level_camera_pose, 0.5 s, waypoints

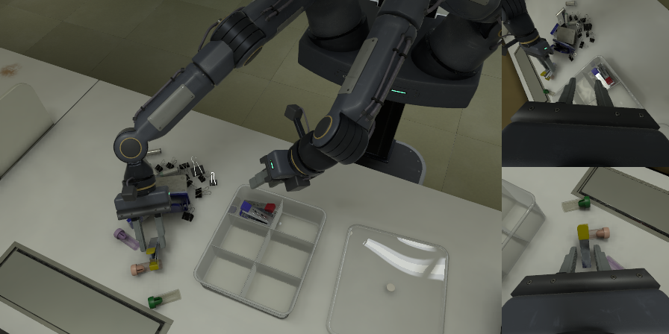R -251 848 437, 11 77 -62, -98 0 -18, 32. L -2 712 501, -56 80 20, 80 47 37, 36. Camera 1631, -3 80 60, 100 4 0
R437712359511577438402500482032 L499678375444580520580547537036

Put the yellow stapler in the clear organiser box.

R437713358511577437402500482032 L500678375
